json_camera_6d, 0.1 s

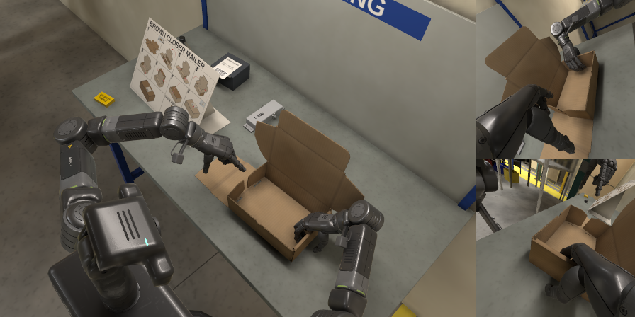R 208 257 1161, -17 75 63, -81 -47 35, 40, tips 15 20 124, 21 74 125, 4 75 126, -12 75 122, -28 77 110. L -42 32 1169, 14 61 78, -99 3 15, 70, tips 18 10 124, 15 -106 124, 6 -44 79, -10 -40 67, -21 -39 61. Base. Camera 1107, 0 -60 -80
{"right": {"position": [0.208, 0.257, 1.161], "rotation": [-0.562, 0.456, -0.690, -0.810, -0.473, 0.347], "gripper": 0.040, "thumb": [0.015, 0.020, 0.124], "index": [0.021, 0.074, 0.125], "middle": [0.004, 0.075, 0.126], "ring": [-0.012, 0.075, 0.122], "little": [-0.028, 0.077, 0.110]}, "left": {"position": [-0.042, 0.032, 1.169], "rotation": [-0.073, 0.795, -0.602, -0.988, 0.026, 0.154], "gripper": 0.070, "thumb": [0.018, 0.010, 0.124], "index": [0.015, -0.106, 0.124], "middle": [0.006, -0.044, 0.079], "ring": [-0.010, -0.040, 0.067], "little": [-0.021, -0.039, 0.061]}, "base": [0.000, 0.000, 0.000]}

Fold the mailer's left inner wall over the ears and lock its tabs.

{"right": {"position": [0.207, 0.256, 1.160], "rotation": [-0.571, 0.478, -0.667, -0.807, -0.474, 0.352], "gripper": 0.032, "thumb": [0.015, 0.024, 0.124], "index": [0.021, 0.070, 0.125], "middle": [0.004, 0.069, 0.125], "ring": [-0.012, 0.070, 0.122], "little": [-0.028, 0.073, 0.110]}, "left": {"position": [-0.044, 0.028, 1.179], "rotation": [-0.090, 0.796, -0.599, -0.987, 0.009, 0.161], "gripper": 0.062, "thumb": [0.015, 0.002, 0.124], "index": [0.015, -0.099, 0.125], "middle": [0.007, -0.043, 0.074], "ring": [-0.010, -0.040, 0.067], "little": [-0.022, -0.039, 0.059]}, "base": [0.000, 0.000, 0.000]}
